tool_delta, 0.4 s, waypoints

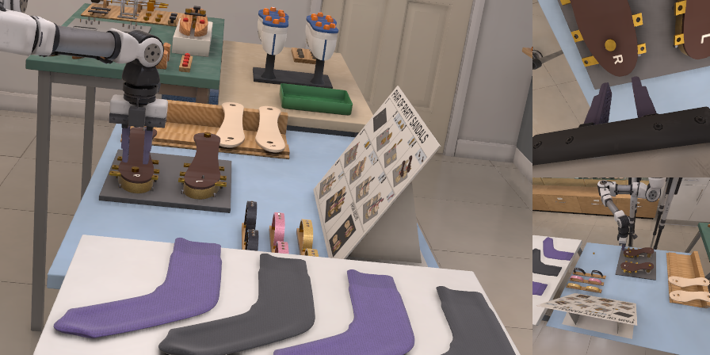R -198 596 1686, 1 100 0, 100 -1 3, 30. Base. Camera 687, 4 34 94, 99 -12 0

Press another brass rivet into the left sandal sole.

R335515514500500500502 B500500500
